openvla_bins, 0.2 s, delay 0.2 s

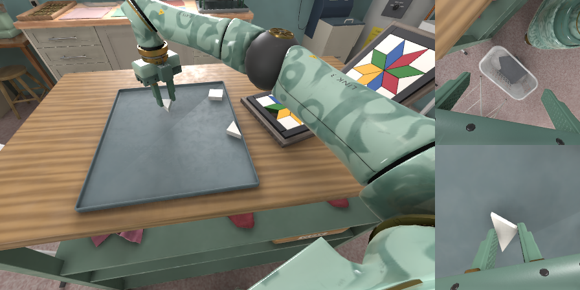R -153 -136 547, 1 66 75, 74 -51 44, 31. L -378 185 140, 0 66 75, 68 55 -49, 110. Base. Head -28 48. Camera 1310, 0 -67 -74

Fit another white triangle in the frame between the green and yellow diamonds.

165 128 126 128 134 134 50 128 128 128 128 128 128 255 128 128 128 128 128
